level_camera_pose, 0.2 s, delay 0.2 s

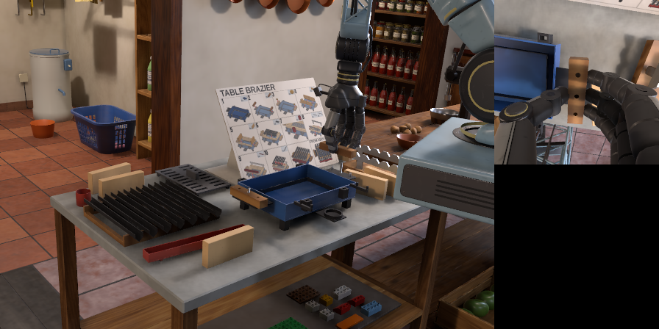R 285 458 1516, -4 100 -3, 69 5 72, 21, tips 0 -22 175, 30 22 178, 0 21 178, -30 21 178. Base. Camera 599, 2 33 94, 100 -5 0
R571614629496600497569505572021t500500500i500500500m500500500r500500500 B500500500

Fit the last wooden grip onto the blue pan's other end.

R575618623497600497575504566006t500518493i500490497m500491497r500490497
